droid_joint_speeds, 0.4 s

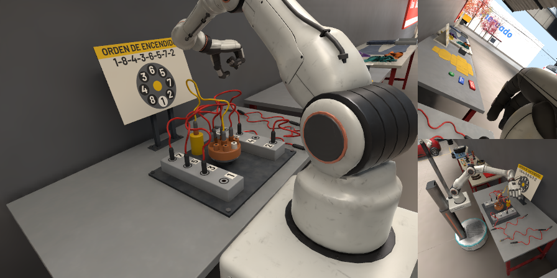R joints 25 45 64 139 -86 -50, 639 -519 1122, -10 -42 -90, -26 -86 43, 15, tips 24 41 155, 24 93 156, 9 62 105, -14 57 94, -30 55 84. Torso joints 587. Base. Camera 0 383 1328, 61 -67 -43, -76 -64 -7

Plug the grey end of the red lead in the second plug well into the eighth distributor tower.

[0.40, 0.04, 0.13, 0.05, 0.33, 0.52, 0.88, 0.000, 0.000, 0.000, 0.000, 0.000, 0.000, 0.000, 0.000, 0.000, 0.000, 0.000, 0.000, 0.000, 0.000, 0.000, 0.000, 0.000, 0.000, 0.000]
